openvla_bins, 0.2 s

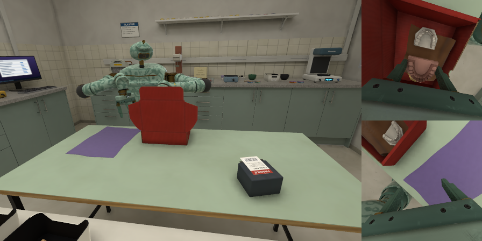R -335 -46 1127, 14 95 27, -63 30 -72, 97. L -93 11 1076, 2 94 35, 14 -35 93, 71. Base. Camera 487, -2 -94 -35

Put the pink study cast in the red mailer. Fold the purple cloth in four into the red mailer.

91 125 131 134 150 141 226 127 155 136 128 129 128 152 128 128 128
